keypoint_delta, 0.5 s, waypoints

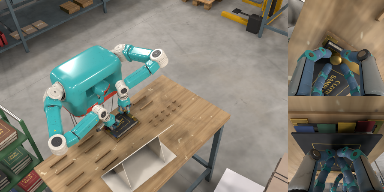R -246 1437 1184, 30 91 28, -6 -28 96, 9, tips 0 -11 123, 12 0 123, 0 11 123, -12 0 123. L -185 1433 1302, 1 100 1, 82 -1 57, 28, tips 0 21 123, 21 0 123, 0 -21 123, -21 0 123. Base. Camera 1494, -3 71 71, 100 4 0

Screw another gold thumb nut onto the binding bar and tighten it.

R500505500500502494499498507t500493502i507500503m500500501r500500500 L501497499463499525534499475t500501500i501500501m500499500r499500500
